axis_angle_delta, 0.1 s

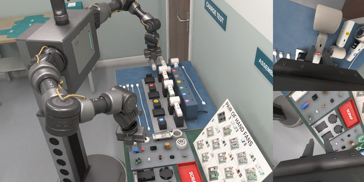R 444 -336 203, 6 12 -99, 100 -1 6, 32. L 340 555 70, -1 4 -100, 92 39 1, 26. Base. Camera 717 -1147 1105, -24 78 -58, 97 24 -8

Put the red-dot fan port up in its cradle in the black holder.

right position: 0.0 -0.1 0.0
left position: -1.8 -4.6 4.0; rotation: -0.93 -0.31 -0.20 2.8; gripper: 1.2
base: 0.0 0.0 0.0
